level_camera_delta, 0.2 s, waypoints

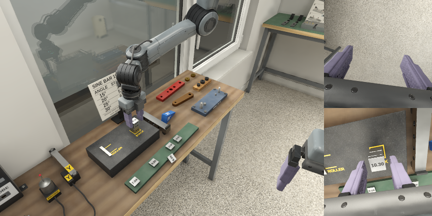R -112 558 613, 0 100 0, 66 0 75, 46. L 267 350 190, 0 100 0, 89 0 -47, 94. Base. Camera 667, 0 63 78, 100 1 0

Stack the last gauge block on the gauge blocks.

R500497500500500500500 L500500500
